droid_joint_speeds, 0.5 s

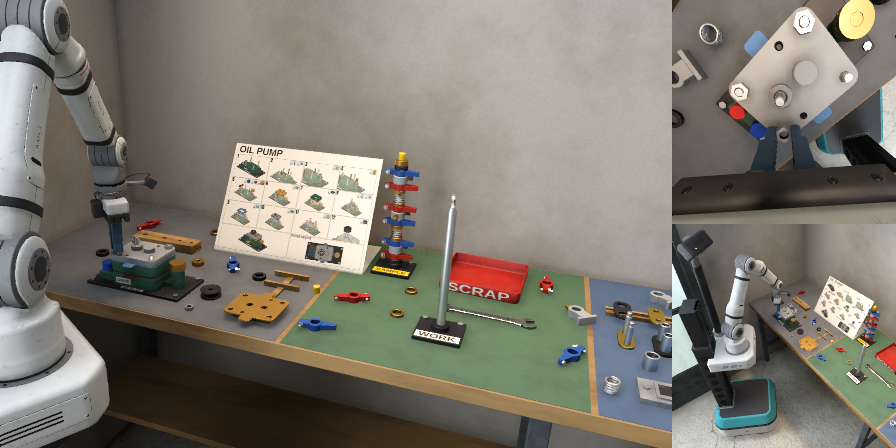R joints -48 25 119 0 36 -123, 360 338 903, 0 0 -100, -17 -99 0, 16. Torso joints 483. Base. Camera -112 -967 1459, 62 70 -35, 76 -65 3

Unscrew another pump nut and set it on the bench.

[0.00, -0.01, -0.01, 0.00, 0.03, -0.27, 1.00, 0.000, 0.000, 0.000, 0.000]
